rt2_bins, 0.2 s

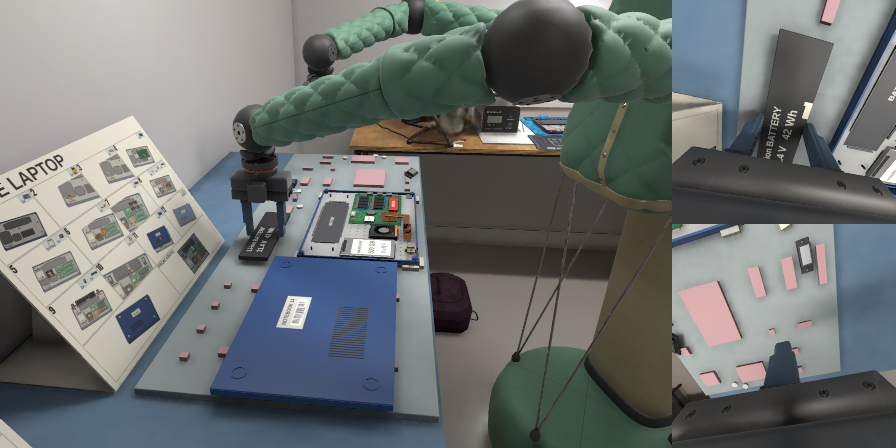R 741 -354 125, 0 0 -100, 95 -31 0, 0. L 917 38 37, 0 1 -100, -95 30 0, 55. Base. Camera 921 911 467, -15 -89 -44, -98 18 -1

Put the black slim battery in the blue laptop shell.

0 128 128 128 128 128 128 254 128 127 129 127 129 128 219 128 128 128
